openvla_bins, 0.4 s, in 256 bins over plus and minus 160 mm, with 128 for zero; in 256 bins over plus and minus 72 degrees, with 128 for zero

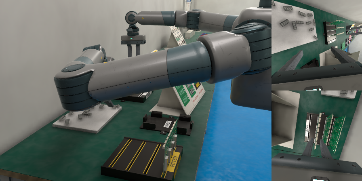R -7 -145 1591, 5 96 29, -95 -4 31, 30. L -92 -1 1223, 22 47 85, 23 -88 43, 128. Base. Camera 516, 1 -95 -30

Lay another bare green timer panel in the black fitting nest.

130 152 136 128 128 128 59 128 128 128 128 128 128 255 128 128 128
